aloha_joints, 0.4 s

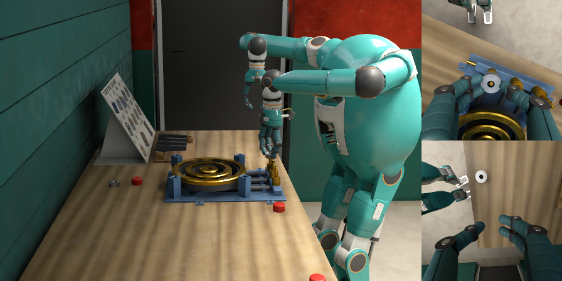R joints 75 76 -54 134 96 -93 95, 326 -219 153, 1 0 -100, 94 -34 1, 24, tips 0 -21 146, 12 20 146, -12 19 147. L joints 84 59 -72 101 -90 84 150, 464 180 93, 0 -2 -100, 1 100 -2, 26, tips 0 22 145, 12 -23 146, -12 -20 146. Torso joints 482. Base. Camera 1263 1697 628, -35 -89 -28, -93 36 0
[1.459, 1.025, -1.257, 1.771, -1.572, 1.474, 2.612, 0.21, 0.000, 0.022, 0.145, 0.012, -0.023, 0.146, -0.012, -0.020, 0.146, 1.304, 1.320, -0.941, 2.334, 1.680, -1.625, 1.664, 0.19, 0.000, -0.021, 0.146, 0.012, 0.020, 0.146, -0.012, 0.019, 0.147, 0.482, 0.000, 0.000, 0.000]

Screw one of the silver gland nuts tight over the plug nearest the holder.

[1.441, 1.020, -1.265, 1.770, -1.590, 1.457, 2.612, 0.09, 0.000, 0.007, 0.139, 0.012, -0.008, 0.141, -0.012, -0.009, 0.143, 1.304, 1.319, -0.941, 2.334, 1.680, -1.625, 1.664, 0.19, 0.000, -0.020, 0.146, 0.012, 0.020, 0.147, -0.012, 0.020, 0.147, 0.482, 0.000, 0.000, 0.000]
